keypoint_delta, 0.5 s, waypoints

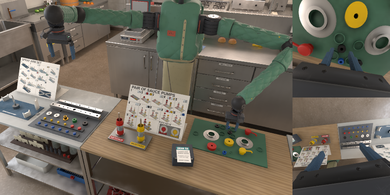R -436 458 1094, 0 100 0, -97 0 24, 110. L 574 993 1131, 0 100 0, -97 0 24, 46. Base. Camera 1044, 0 55 84, 100 0 0

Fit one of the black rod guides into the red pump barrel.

R499500500 L498527500500500500500499500 B500500500
